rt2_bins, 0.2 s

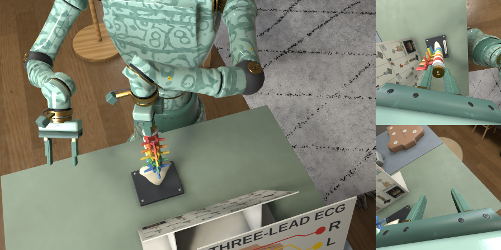R 595 -171 221, 64 10 -76, 15 -99 0, 61. L 491 68 309, 1 2 -100, -100 -7 -1, 27. Base. Camera 1144 300 1218, -59 -11 -80, -19 98 0

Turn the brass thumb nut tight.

0 128 128 128 128 128 128 114 128 128 128 128 128 128 135 128 128 128
